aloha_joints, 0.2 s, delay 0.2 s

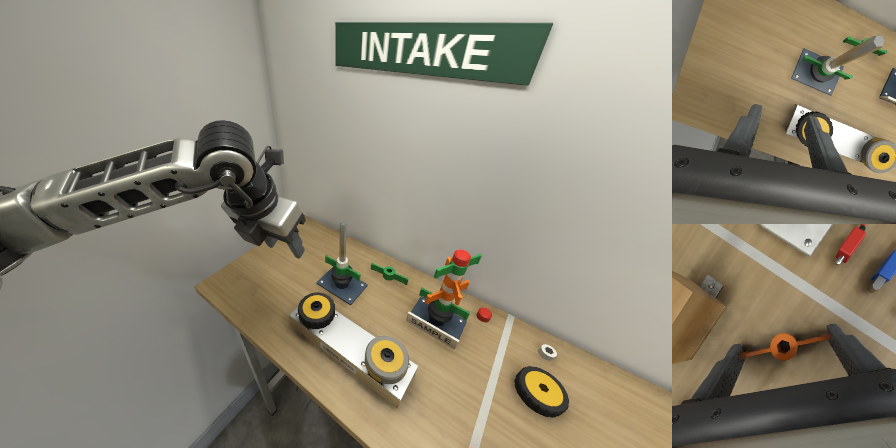R joints 94 135 -122 110 -130 46 58, 128 -639 868, 21 -42 -88, -89 -45 0, 94. L joints 69 59 -63 123 -110 89 48, 436 221 1022, 34 -6 -94, -18 -98 0, 50. Torso joints 454. Base. Camera 123 26 1341, 76 24 -61, 30 -95 0
[1.197, 1.033, -1.098, 2.143, -1.920, 1.561, 0.844, 0.45, 1.636, 2.359, -2.130, 1.927, -2.270, 0.796, 1.017, 0.85, 0.454, 0.000, 0.000, 0.000]

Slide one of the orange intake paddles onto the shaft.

[1.196, 1.035, -1.097, 2.143, -1.919, 1.560, 0.843, 0.45, 1.620, 2.376, -2.090, 1.996, -2.290, 0.833, 1.043, 0.76, 0.454, 0.000, 0.000, 0.000]
